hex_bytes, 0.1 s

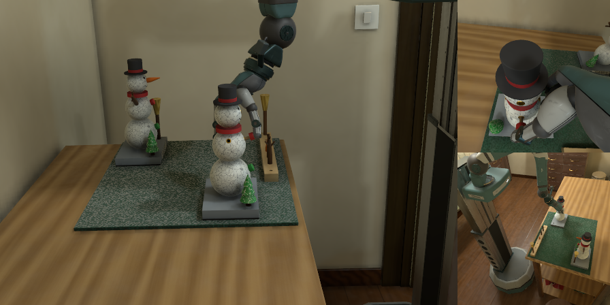R 3 368 1113, 7 84 -55, -90 29 33, 54, tips 15 0 125, 15 94 127, 7 44 74. Base. Camera 517, -1 34 94, 100 3 0

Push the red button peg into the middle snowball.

800800800800800800A3F8078517ED8067AE7F58008007EC800800800
